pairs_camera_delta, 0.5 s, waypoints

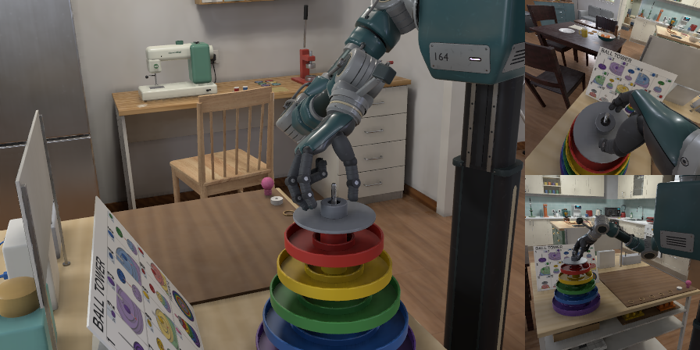R 109 35 904, 18 98 -8, -94 14 -31, 61, tips 16 11 124, 24 84 125, 6 88 125, -10 41 62, -22 40 56. Base. Camera 616, -5 -94 -33

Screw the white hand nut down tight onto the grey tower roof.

position x=-11 y=-34 z=+16 rotation rx=-0.7 ry=+0.0 rz=+0.1 grip=-2 thumb thumb_x=-1 thumb_y=+0 thumb_z=+0 index index_x=+0 index_y=-1 index_z=+0 middle middle_x=+0 middle_y=-4 middle_z=+0 ring ring_x=+0 ring_y=+0 ring_z=+4 little little_x=+0 little_y=+0 little_z=+2 | base forward=+0 left=+0 turn_left=+0.0
